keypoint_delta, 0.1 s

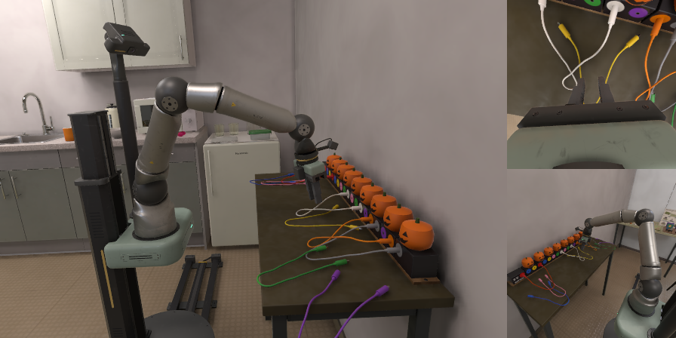R 174 339 890, 20 98 6, 32 -1 -95, 25. Base. Camera 418, -1 26 97, 100 5 0

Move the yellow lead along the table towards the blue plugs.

R464502508463504491476504496 B500500500
